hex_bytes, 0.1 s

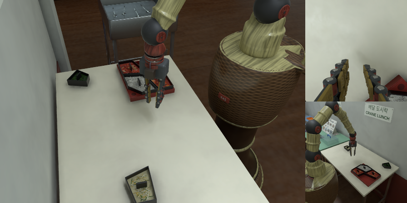R 7 626 709, 0 100 1, -93 -1 38, 29. Base. Camera 745, 0 67 74, 100 0 0

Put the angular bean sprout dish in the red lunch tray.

94178E8027DF7F590AC7B800800800
